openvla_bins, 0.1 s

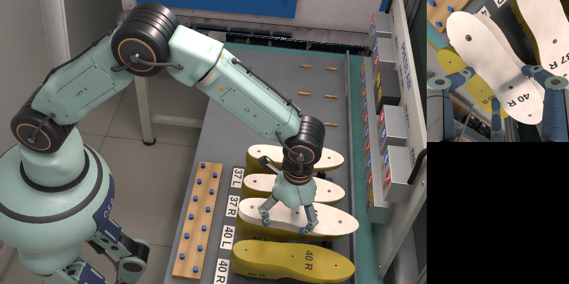R 172 170 1121, -1 68 73, 97 -17 17, 84, tips 0 -52 147, 48 27 147, -40 18 147. Base. Camera 1137, 0 -68 -74

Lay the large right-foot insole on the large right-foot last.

127 132 126 128 128 128 123 128 128 128 128 128 128 128 128 128 128 128 128
